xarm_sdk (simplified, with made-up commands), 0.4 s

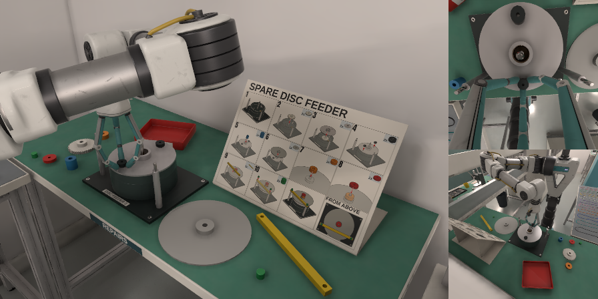R 415 -61 100, 0 0 -100, -56 -83 0, 19, tips 0 -16 198, 14 8 199, -15 8 199. Base. Camera -65 -774 627, 67 54 -51, 62 -78 0
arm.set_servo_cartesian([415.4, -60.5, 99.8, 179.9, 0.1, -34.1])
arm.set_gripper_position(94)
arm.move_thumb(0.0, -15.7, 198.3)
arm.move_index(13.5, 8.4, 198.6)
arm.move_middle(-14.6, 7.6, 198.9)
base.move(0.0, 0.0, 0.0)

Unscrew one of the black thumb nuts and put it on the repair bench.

arm.set_servo_cartesian([414.5, -60.3, 100.0, 180.1, 0.2, 26.0])
arm.set_gripper_position(23)
arm.move_thumb(0.0, -2.7, 194.2)
arm.move_index(-3.5, -0.5, 191.7)
arm.move_middle(4.3, -2.6, 191.0)
base.move(-0.1, 0.0, 0.0)
